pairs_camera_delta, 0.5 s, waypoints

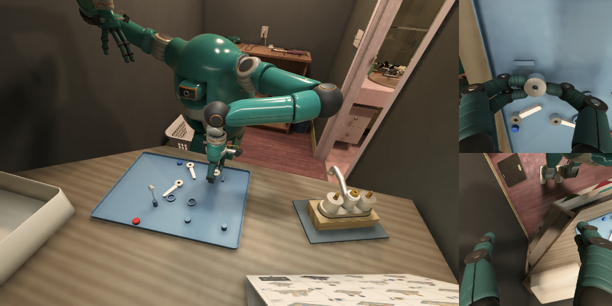R -442 -387 806, -6 78 62, 83 38 -40, 126, tips 0 -75 146, 12 74 147, -12 74 147. L -50 77 713, -7 78 62, -24 59 -77, 23, tips 0 22 129, 12 -20 130, -12 -18 131. Base. Camera 545, 7 -78 -63

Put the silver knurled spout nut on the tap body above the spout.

R: position x=+0 y=+0 z=+0 | L: position x=+30 y=-17 z=-26 rotation rx=+0.3 ry=-3.6 rz=-3.0 grip=-15 thumb thumb_x=+0 thumb_y=-6 thumb_z=-2 index index_x=+0 index_y=+7 index_z=-3 middle middle_x=+0 middle_y=+6 middle_z=-2
